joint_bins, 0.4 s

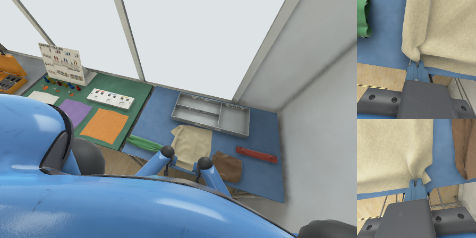R joints -38 -15 97 0 -81 38, 277 -61 18, 1 0 -100, 0 -100 0, 3. L joints -22 -21 101 0 -80 22, 277 136 19, 0 0 -100, 0 -100 0, 3. Torso joints 842. Base. Camera 95 20 932, 49 15 -86, 29 -96 0

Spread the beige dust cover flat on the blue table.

127 129 126 128 130 129 0 128 128 126 128 130 128 4 128 128 128 128
